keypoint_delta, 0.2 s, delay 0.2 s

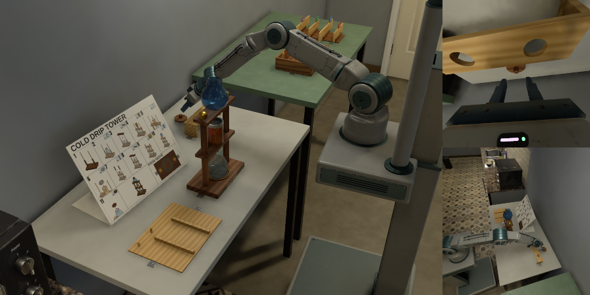R -161 1086 1903, -52 79 33, -53 0 -85, 41. Base. Camera 1167, -1 56 83, 100 1 0

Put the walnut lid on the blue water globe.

R498503501500499500500499500 B500500500
